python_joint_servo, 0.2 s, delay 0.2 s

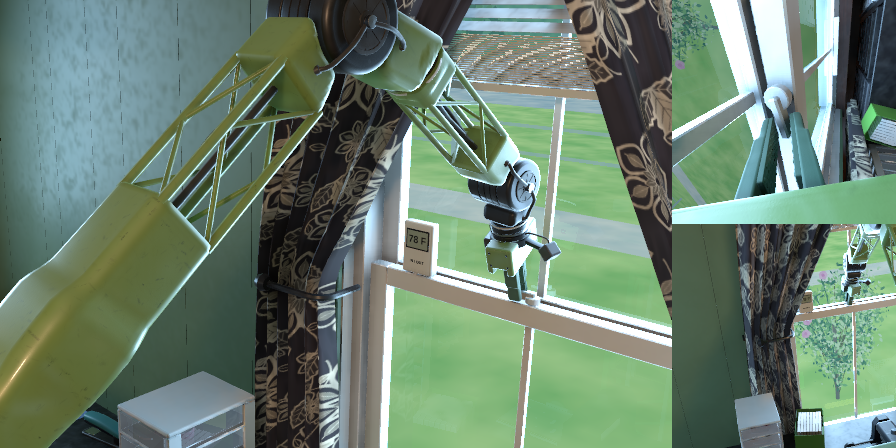R joints 5 43 84 4 31 75, 1044 -83 1317, 37 0 -93, -92 -11 -37, 16. Torso joints 937. Base. Camera -157 -690 1785, 73 64 -25, 66 -75 2
arm.servo_j([0.093, 0.758, 1.474, 0.073, 0.537, 1.315])
arm.gripper.move(0.016)
torso.move(0.937)
base.move(0.000, 0.000, 0.000)

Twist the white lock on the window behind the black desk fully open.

arm.servo_j([0.090, 0.707, 1.537, 0.053, 0.446, 1.343])
arm.gripper.move(0.031)
